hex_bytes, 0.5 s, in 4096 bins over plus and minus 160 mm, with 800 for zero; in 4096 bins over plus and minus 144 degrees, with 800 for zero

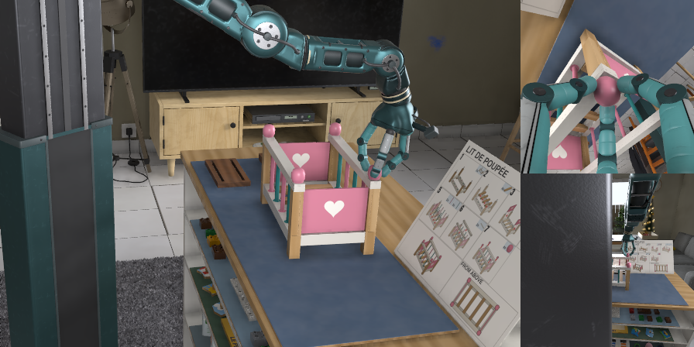R 272 585 1552, -26 96 -9, -91 -27 -32, 26, tips 0 -22 152, 18 11 152, -18 10 152. Base. Camera 795, 1 36 93, 100 -4 0

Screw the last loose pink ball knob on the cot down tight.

7EB8077F78038C055CCA48007BD7FD8438308087B782B805800800800
